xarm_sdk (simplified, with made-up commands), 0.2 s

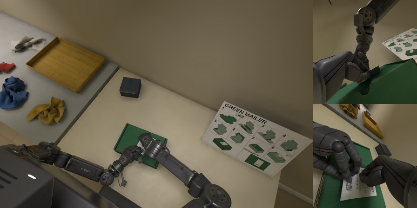R 397 -7 90, 1 1 -100, 48 88 1, 0, tips 12 35 103, 18 42 105, 3 40 105, -10 42 102, -23 44 92. L 348 -13 98, 76 -36 -54, -58 2 -82, 0, tips 13 -32 104, 17 -42 105, 4 -47 105, -11 -44 101, -23 -42 91. Base. Camera 208 -181 1036, 41 22 -89, 48 -88 1
right.set_servo_cartesian([396.8, -7.2, 89.7, 179.4, 0.4, 151.1])
right.set_gripper_position(0)
right.move_thumb(11.9, 35.0, 103.2)
right.move_index(18.2, 41.8, 105.4)
right.move_middle(3.5, 40.0, 104.6)
right.move_ring(-10.5, 42.2, 102.0)
right.move_little(-23.0, 44.2, 91.9)
left.set_servo_cartesian([348.1, -13.5, 97.5, -123.5, -11.3, -107.9])
left.set_gripper_position(0)
left.move_thumb(13.0, -32.1, 104.4)
left.move_index(17.4, -42.2, 105.4)
left.move_middle(3.8, -46.9, 104.5)
left.move_ring(-10.6, -44.1, 101.4)
left.move_little(-22.8, -42.4, 91.3)
base.move(0.0, 0.0, 0.0)

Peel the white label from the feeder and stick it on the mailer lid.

right.set_servo_cartesian([394.2, -9.2, 83.3, 180.0, 0.1, 151.1])
right.move_thumb(12.1, 37.3, 102.2)
right.move_index(18.0, 39.8, 104.4)
right.move_middle(3.6, 39.9, 104.9)
right.move_ring(-10.5, 42.9, 102.0)
right.move_little(-22.9, 44.6, 91.9)
left.set_servo_cartesian([348.5, -13.6, 97.4, -123.6, -11.3, -107.9])
left.set_gripper_position(27)
left.move_thumb(13.0, -30.0, 104.4)
left.move_index(17.4, -44.6, 105.9)
left.move_middle(3.8, -49.5, 104.5)
left.move_ring(-10.6, -46.7, 101.4)
left.move_little(-22.8, -44.9, 91.3)
base.move(-0.1, 0.0, 0.0)
